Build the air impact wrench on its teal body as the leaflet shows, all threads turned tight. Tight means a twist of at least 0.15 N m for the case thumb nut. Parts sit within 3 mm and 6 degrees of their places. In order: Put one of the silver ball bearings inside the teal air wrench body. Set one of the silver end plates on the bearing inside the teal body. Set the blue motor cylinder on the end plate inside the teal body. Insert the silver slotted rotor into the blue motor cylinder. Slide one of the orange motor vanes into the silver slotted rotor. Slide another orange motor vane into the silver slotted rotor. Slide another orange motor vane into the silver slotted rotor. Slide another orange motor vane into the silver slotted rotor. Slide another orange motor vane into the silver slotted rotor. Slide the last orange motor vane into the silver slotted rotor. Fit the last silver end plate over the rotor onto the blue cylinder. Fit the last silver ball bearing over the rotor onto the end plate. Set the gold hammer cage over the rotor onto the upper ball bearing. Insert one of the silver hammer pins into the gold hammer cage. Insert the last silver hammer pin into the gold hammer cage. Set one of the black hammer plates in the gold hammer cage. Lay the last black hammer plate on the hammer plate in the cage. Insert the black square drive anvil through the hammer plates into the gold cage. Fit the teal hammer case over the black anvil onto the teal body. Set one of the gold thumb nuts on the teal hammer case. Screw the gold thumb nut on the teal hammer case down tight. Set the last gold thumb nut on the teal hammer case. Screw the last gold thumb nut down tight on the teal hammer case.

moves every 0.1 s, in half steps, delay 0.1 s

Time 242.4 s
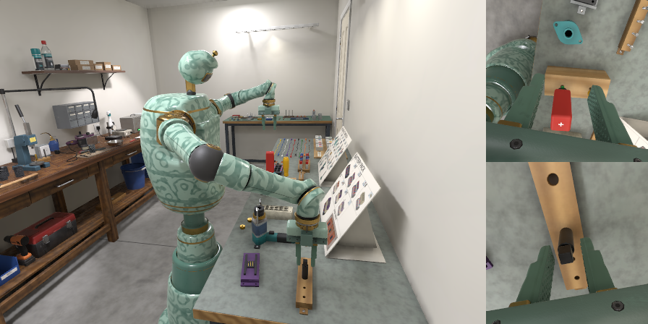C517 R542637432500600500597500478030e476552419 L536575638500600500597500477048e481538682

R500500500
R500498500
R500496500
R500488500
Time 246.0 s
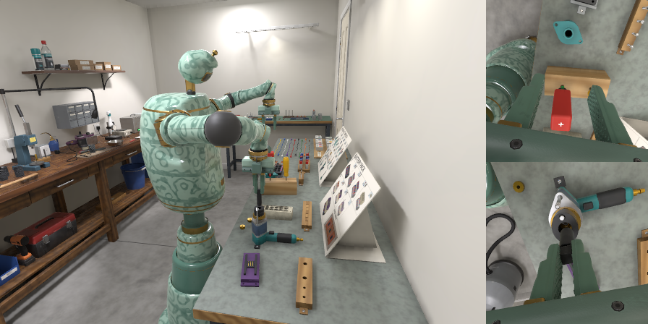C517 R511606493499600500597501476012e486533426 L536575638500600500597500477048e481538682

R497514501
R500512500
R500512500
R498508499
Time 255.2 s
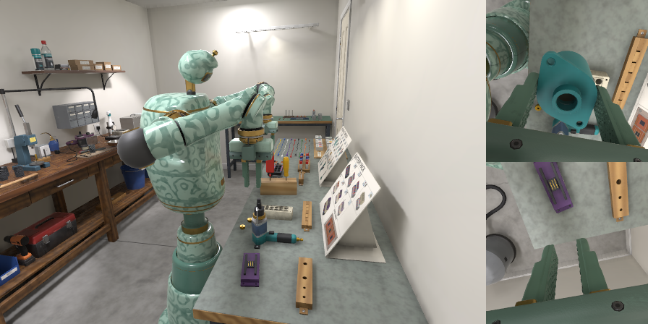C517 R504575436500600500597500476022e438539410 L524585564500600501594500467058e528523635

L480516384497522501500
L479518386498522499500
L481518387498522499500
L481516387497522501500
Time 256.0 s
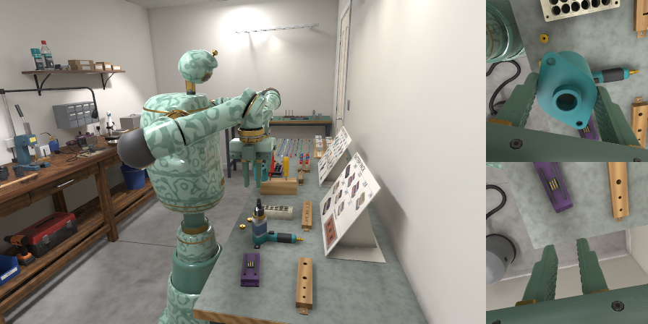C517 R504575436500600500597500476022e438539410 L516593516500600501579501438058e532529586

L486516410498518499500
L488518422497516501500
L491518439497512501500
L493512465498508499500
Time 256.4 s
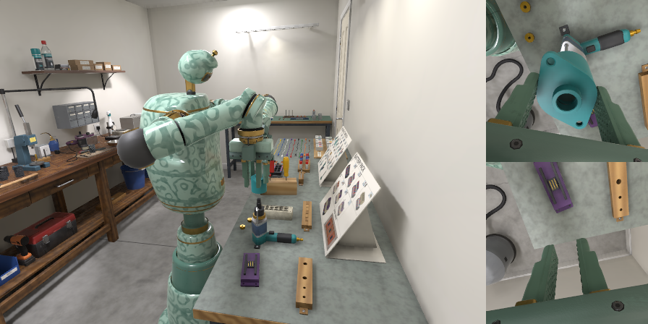C517 R504575436500600500597500476022e438539410 L512596497500600501569501428058e524535568

L497504487
hold
hold
L502522501497498501500
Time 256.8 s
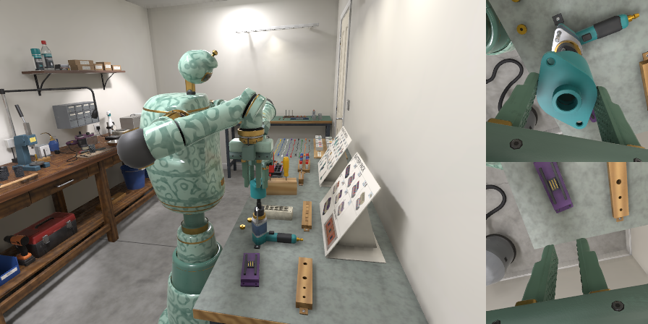C517 R504575436500600500597500476022e438539410 L512598492500600500567500425058e522537564

L504546502496498503500
L504558502
L502554501
L499534502
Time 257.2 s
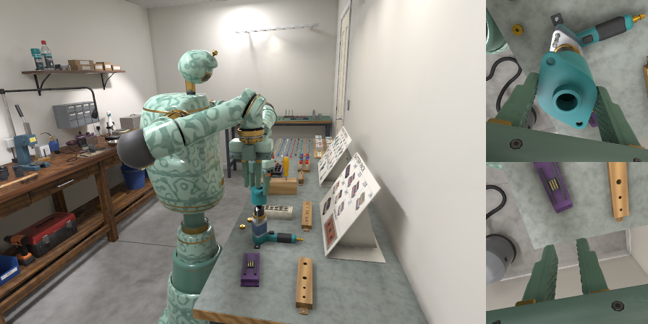C517 R504575436500600500597500476022e438539410 L512606493499600499567500426058e523543564

L497512501
hold
hold
L501502503
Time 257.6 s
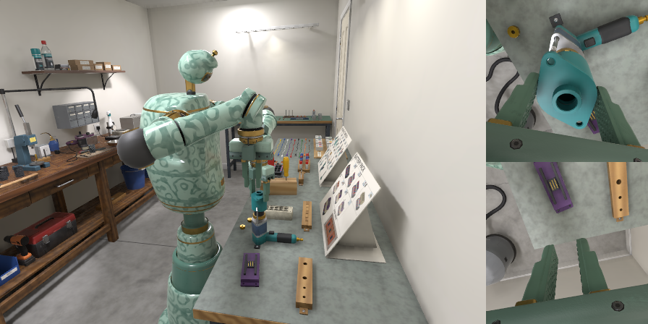C517 R504575436500600500597500476022e438539410 L512611493499600499567500426058e523546564

L501508503500502500500
L499510502
L500510500
hold
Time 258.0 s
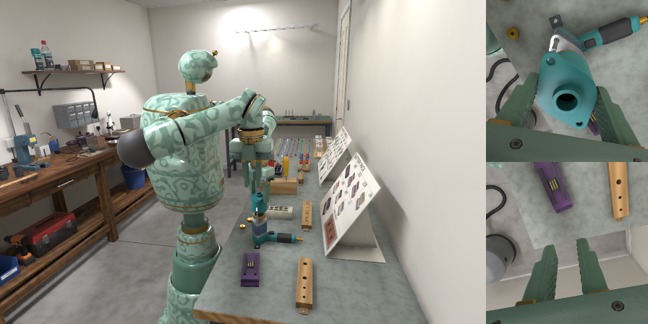C517 R504575436500600500597500476022e438539410 L512613493499600499567500425058e523547564

hold
L499500502
hold
L499502502
L499510502
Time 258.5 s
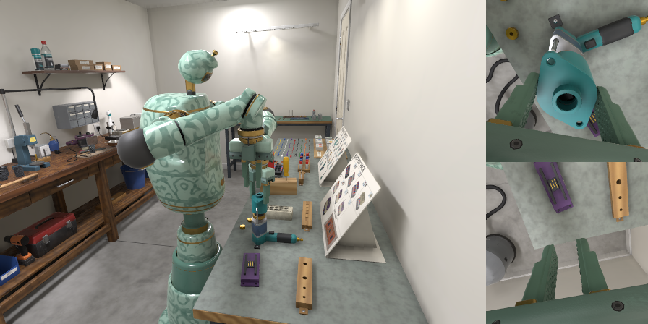C517 R504575436500600500597500476022e438539410 L512614493499600499567500425058e523548564

L499520502
L499530502500500500500
L499532502
L500534500
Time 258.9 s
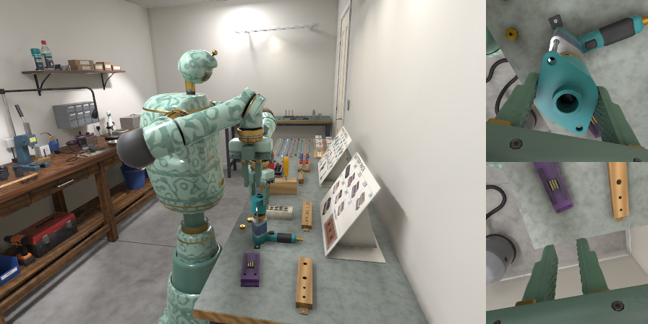C517 R504575436500600500597500476022e438539410 L512615493499600498567500425058e523549564

L500534500
L500530500
hold
hold
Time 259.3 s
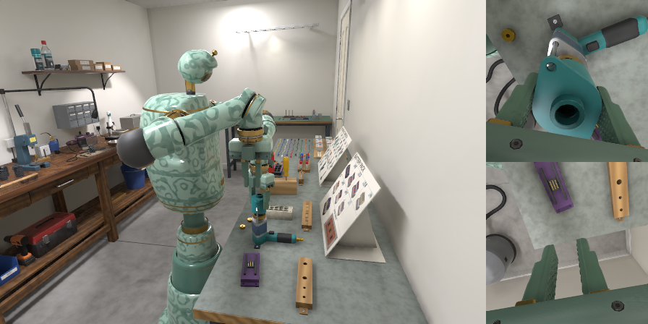C517 R504575436500600500597500476022e438539410 L512619493499600498567500425058e522551564

hold
L500506500
L500498500501500498500
L502492501506496492500
L501488503514490487500
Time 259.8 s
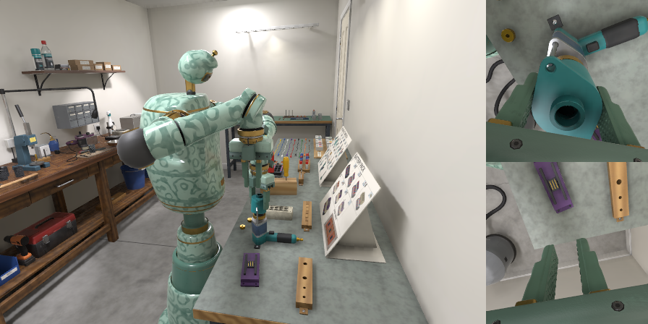C517 R504575436500600500597500476022e438539410 L512619493499600499567500425058e522551564

L498492504511492488500
L497496501
hold
L502498501
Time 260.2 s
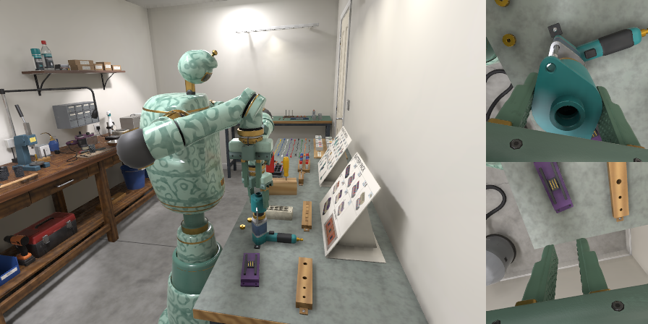C517 R504575436500600500597500476022e438539410 L512618493507600505570499428058e520548560

hold
L500502500e500512500
L501506498e498518499
L500510500502498501500e496518498
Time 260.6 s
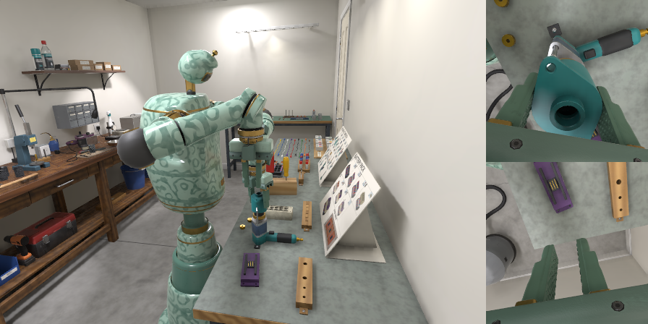C517 R504575436500600500597500476022e438539410 L513618493507600505570499428058e520549560

L498510499
L499510502500500500500
hold
hold
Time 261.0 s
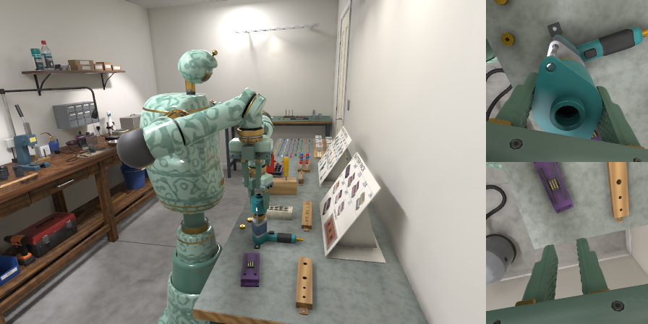C517 R504575436500600500597500476022e438539410 L512619493506600505570500429058e519551560

hold
L502506501
L499502502
L499502502
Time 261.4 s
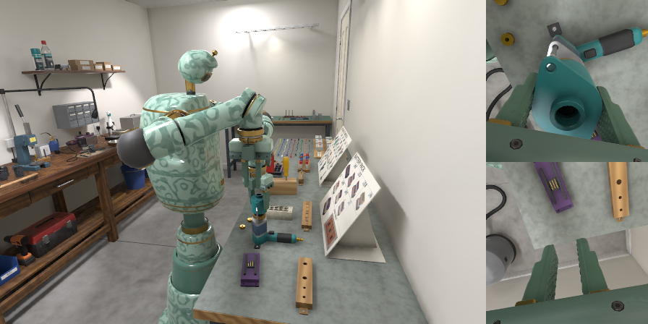C517 R504575436500600500597500476022e438539410 L513619493506600505570500429058e519551560

hold
hold
L497502501
hold
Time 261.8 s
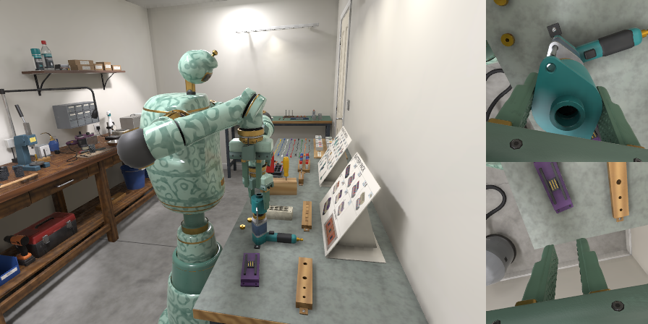C517 R504575436500600500597500476022e438539410 L513619493506600505570500429058e519551560

L497502501
hold
L499504502
L499506502
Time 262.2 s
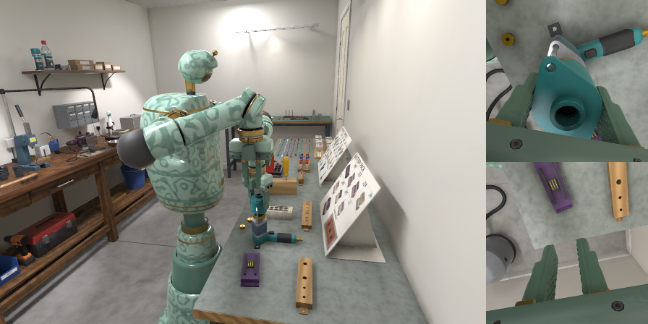C517 R504575436500600500597500476022e438539410 L512619493506600505570500429058e519551560

L499508502
L500510500
hold
hold
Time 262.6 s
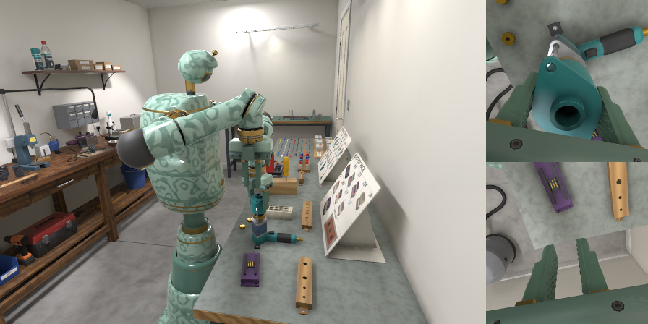C517 R504575436500600500597500476022e438539410 L512619493506600505570500429058e519551560

hold
hold
L503504504
L503500504
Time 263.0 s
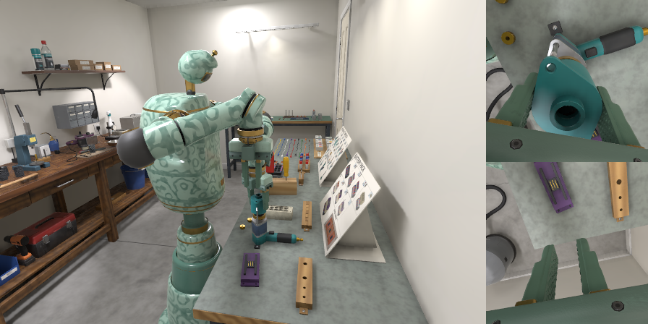C517 R504575436500600500597500476022e438539410 L512619492506600505570500429058e519551560

L501498503
L499496502
hold
hold
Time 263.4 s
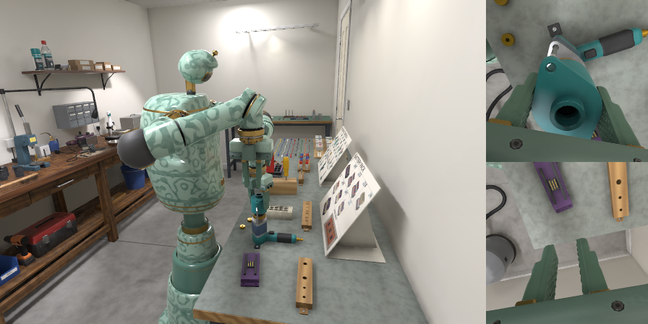C517 R504575436500600500597500476022e438539410 L512619493506600506570500429058e519551560

hold
L500500500
L499502502
L497506501
L499506502
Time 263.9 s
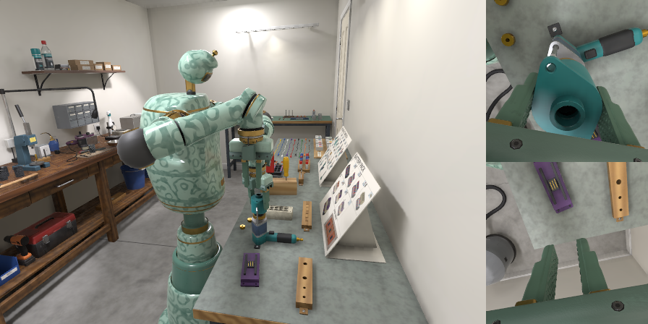C517 R504575436500600500597500476022e438539410 L512619493506600506570500429058e519551560

L500504500
hold
hold
hold
L499508502
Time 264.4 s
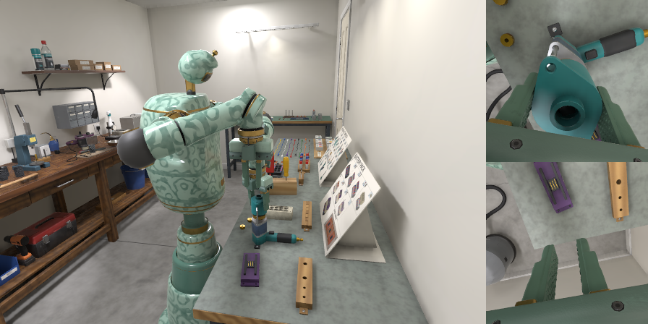C517 R504575436500600500597500476022e438539410 L512620493506600506570500429058e519552560

L499516502
L499518502
L499516502
L499508502
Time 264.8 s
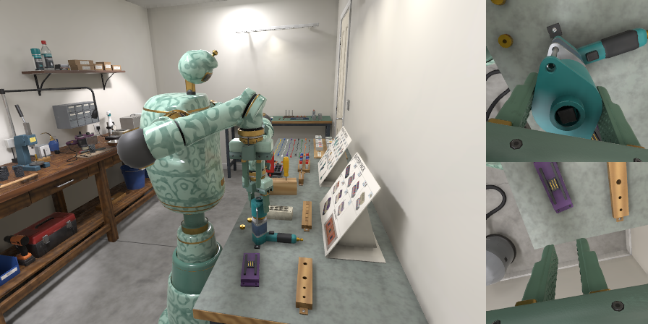C517 R504575436500600500597500476022e438539410 L512623493506600506570500429058e519553560

hold
hold
L500510500e498520504
L499520502e496530503
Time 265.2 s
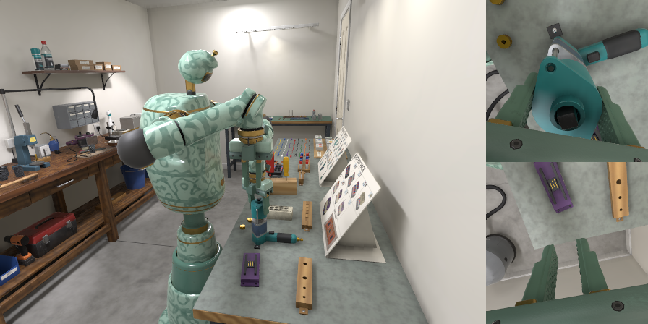C517 R504575436500600500597500476022e438539410 L512624493506600506570500429058e519554560

L497516501
hold
hold
L500502500499500502510
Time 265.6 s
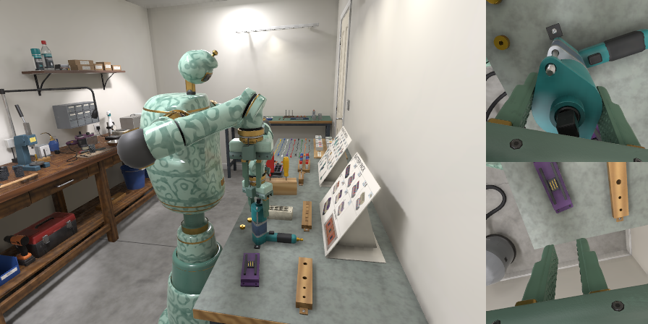C517 R504575436500600500597500476022e438539410 L512627493506600506570500429058e518558560

hold
hold
hold
R500500504500500500503 L499494502
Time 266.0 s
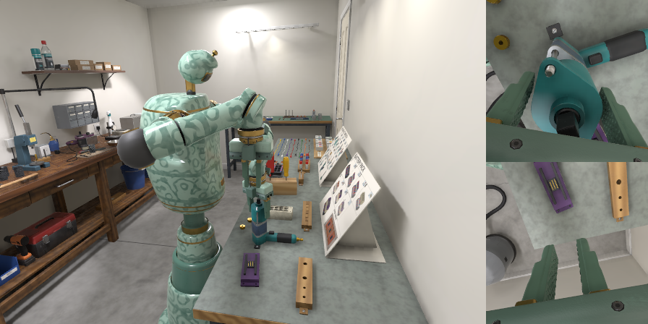C517 R504575436500600500597500476022e438539410 L512627493506600506570500429068e518558560

R510508521500498500500 L499472502
R522520545500496500505 L501446503
R531532567500494500500 L502420510
R534538583500492500503e564470510 L504408522
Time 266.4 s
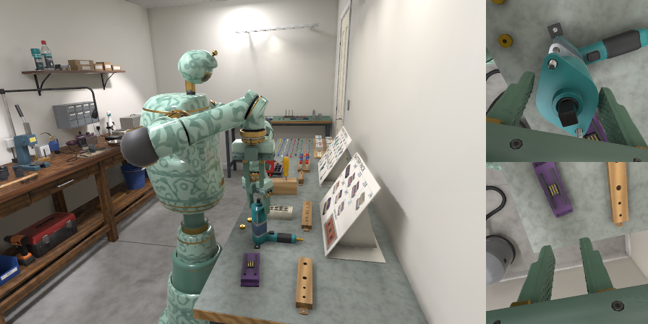C517 R507577440500600500597500477028e442537410 L512622493506600505570500429068e519555561

R532542595500490500500 L509420554
R526542599498490499503 L513442585499500502500
R518542601501492498500 L515462602
R508542603501492498503 L516472609499500502500
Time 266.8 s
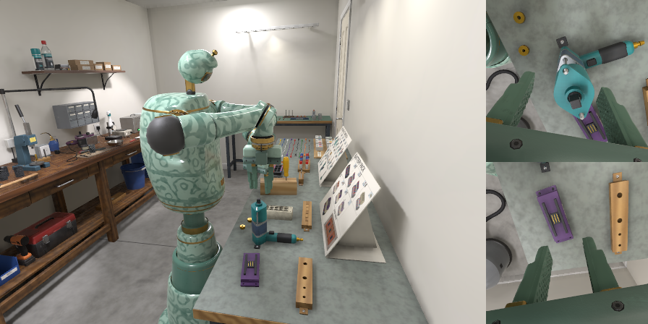C517 R513587459499600499599500484034e457532413 L514605503506600505570499429068e527543571

R496542601501490498500 L514476608
R487544601501490498500 L514478608500500504500
R476544600501490498500 L516478609
R468544598502490501500 L517478612e508492612
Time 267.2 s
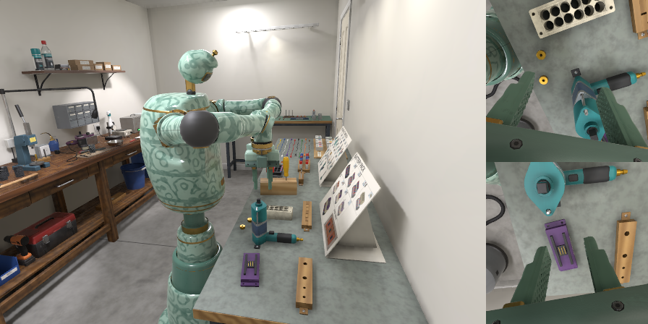C517 R513596480500600499600500490037e475531420 L518600526504600503570499429068e535538594

R458544591502490501500 L516476609499498502500
R452550585501490498503 L516478609
R451562574501490498500 L516478609501500503500
R456576560500492500500 L514478608
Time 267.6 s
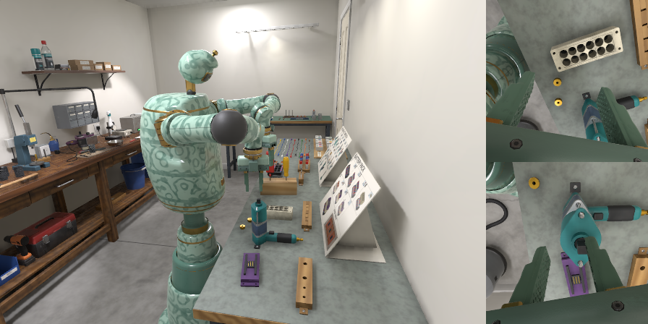C517 R505607500500600499600500498040e492533431 L522595549503600501571499429068e535536619

R463588546502492501500 L515478607501500503500
R469596534502490501500 L515478607499500502500
R475602523500490500500 L516478609499500502500
R481602515501490498500 L516478609501500503500
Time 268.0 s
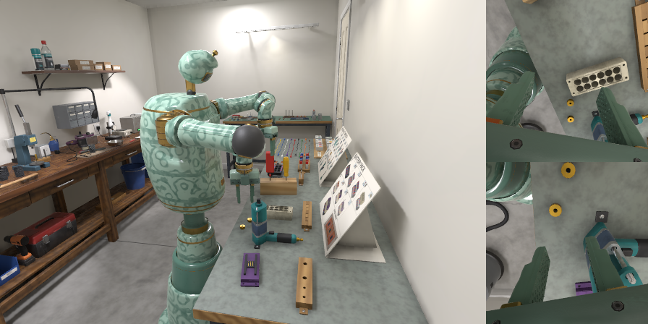C517 R497625511499600499600501505040e502547442 L525590572502600500571499429068e527535644

R490588506501492498500 L515476611501500503500
R496568500500494500500 L516476609
R498536499 L516478609
L518478610
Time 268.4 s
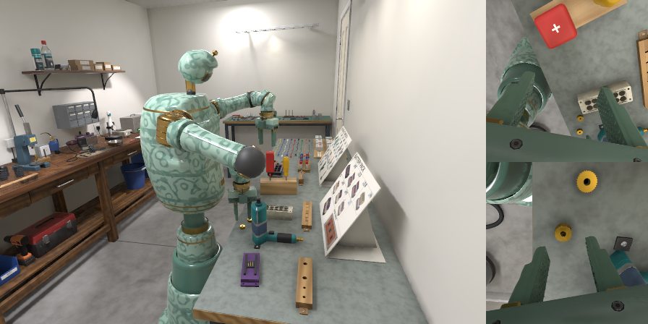C517 R495644513500600499599501510040e502562446 L529585595500600499571499429068e511535665

L516478609
L516478609
R501500498 L516476609
L516478605
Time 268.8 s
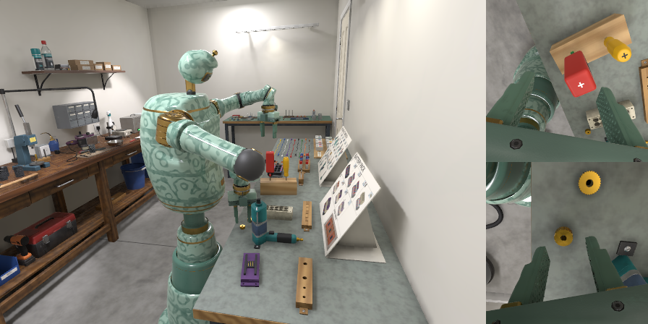C517 R495645513500600500599500511040e502563446 L533580618500600499571499429068e493538677

L515482589
L512486569
L505492539
hold
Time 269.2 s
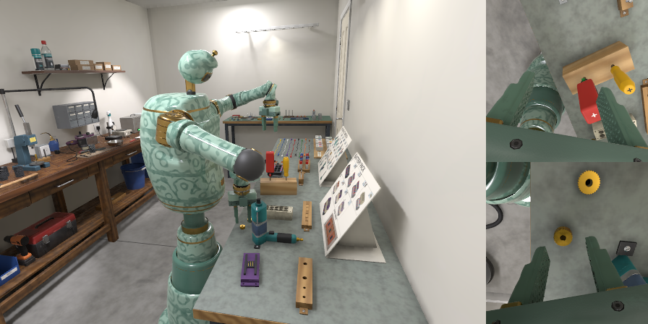C517 R495645513500600500599500511040e502563446 L536576636500600499570499429068e483540682

L499500502
L500500500
hold
hold
R496512503
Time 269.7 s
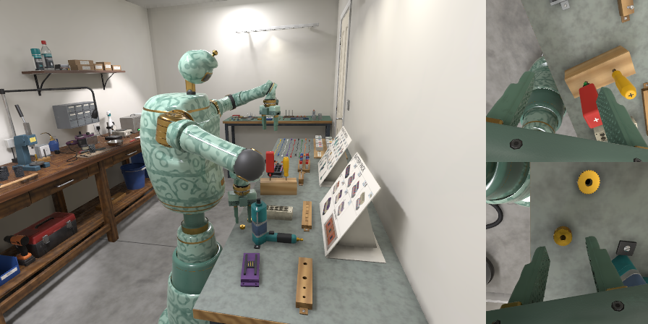C517 R495645513500600500599500511040e502563446 L536576638500600500570500429068e482540682

R493526505
R493532505
R496526503
R499516502
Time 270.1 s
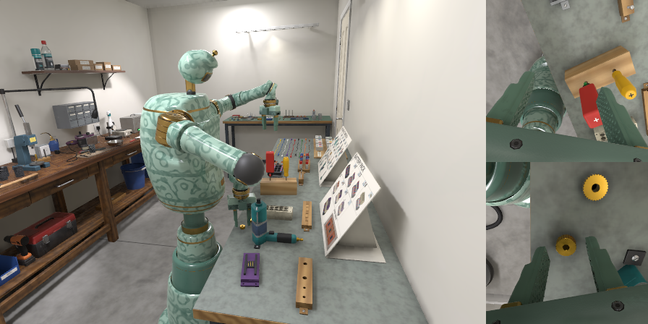C517 R494650514500600499599500511040e502567447 L536576638500600500570500429068e482540682

hold
hold
R498498499501500498460
hold
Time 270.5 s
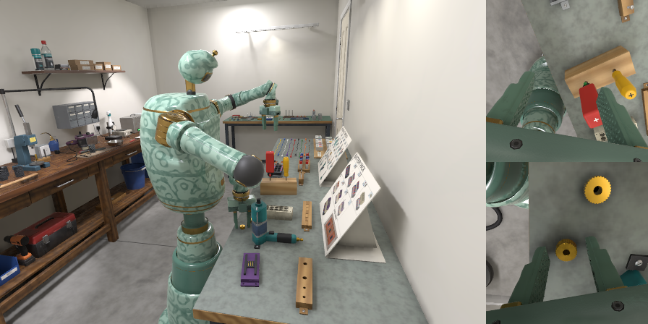C517 R494652514500600500599500511040e501568447 L536576638500600500570500429068e482540682

R498500499500500500500
R500500500
R500498500
R500488500
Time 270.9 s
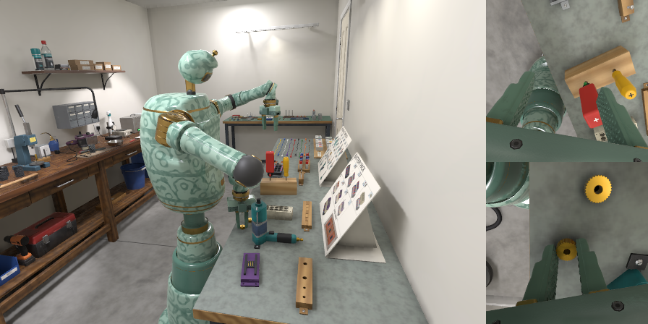C517 R494652514500600500599500511021e501568447 L536576638500600500570500429068e482540682

R500476500
R500470500
R497472501
R500482500
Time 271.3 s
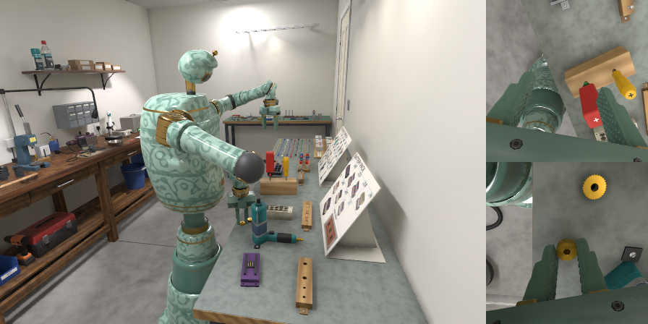C517 R494647514500600500599500511021e502565447 L536576638500600500570500429068e482540682

hold
hold
hold
R499476502500490500500
R499450502500480500500
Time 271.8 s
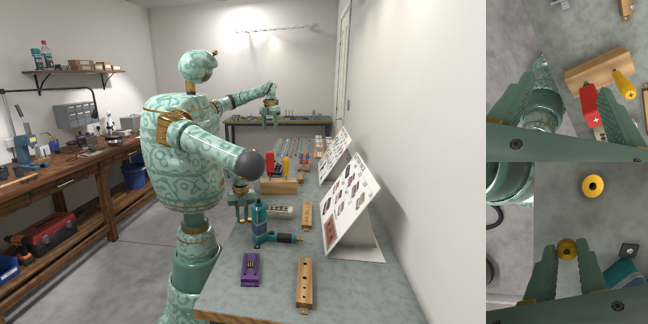C517 R494645514500600500599500511021e502564446 L536576638500600500570500429068e482540682

R501430498500472500500
R504422493500468500500
R509420482499466502500
R515422471499466502500
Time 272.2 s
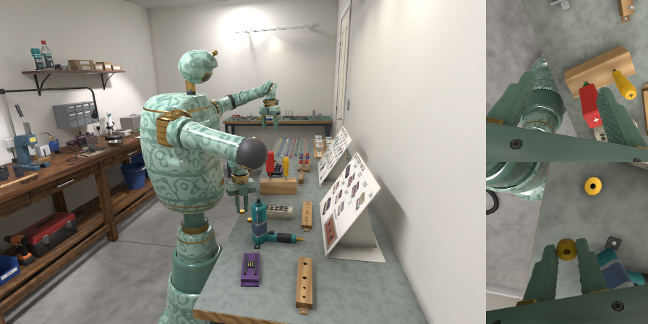C517 R494632514501600500596499530021e504553445 L536576638500600500570500429068e482540682

R516426463499466502500
R519428458500464500500
R521432455500464500500
R525438450500466500500
